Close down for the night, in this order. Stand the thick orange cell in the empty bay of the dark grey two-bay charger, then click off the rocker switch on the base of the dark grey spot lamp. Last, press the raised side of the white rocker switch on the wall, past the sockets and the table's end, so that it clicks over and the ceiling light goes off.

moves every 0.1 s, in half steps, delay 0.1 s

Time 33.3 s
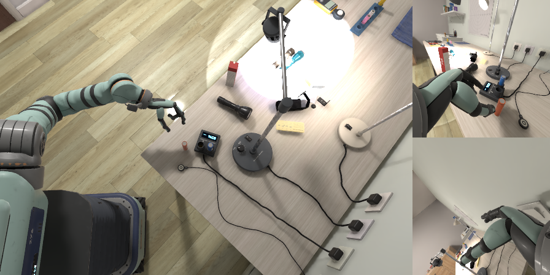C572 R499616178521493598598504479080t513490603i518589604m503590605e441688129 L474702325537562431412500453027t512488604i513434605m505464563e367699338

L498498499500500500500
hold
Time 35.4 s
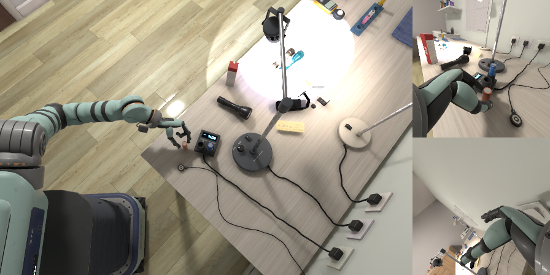C572 R499616178521493598598504479080t513490603i518589604m503590605e441688129 L480715313537562431412500453012t513478604i513444604m505464562e371704334

Lt500500501i500499500m500500501
L497496501i500500501
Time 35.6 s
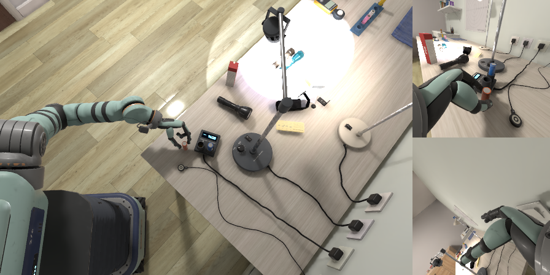C572 R499616178521493598598504479080t513490603i518589604m503590605e441688129 L481715313537562431412500453010t513477604i513445604m505463562e371704334

Lt500497501i500501501
Lt500495500
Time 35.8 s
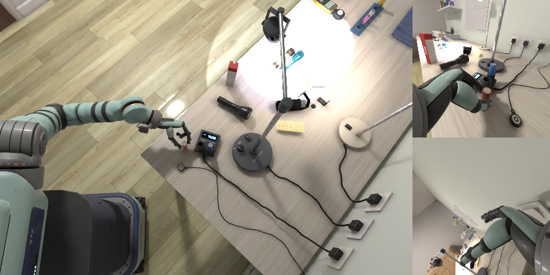C572 R499616178521493598598504479080t513490603i518589604m503590605e441688129 L481715313537562431412500453011t513477605i513444605m505464562e371704334

Lt500494500i500505500
Lt500495500i500505500
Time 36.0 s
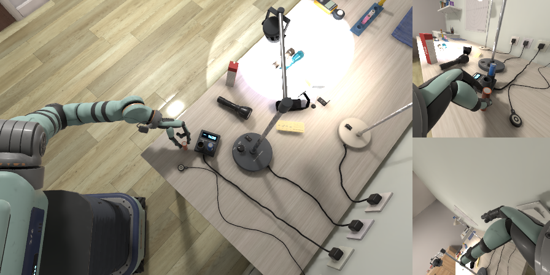C572 R499616178521493598598504479080t513490603i518589604m503590605e441688129 L481715313537562431412500453007t513474605i513445606m505464562e371704334

Lt500497499i500503499
Lt501492497i501507497m500500498
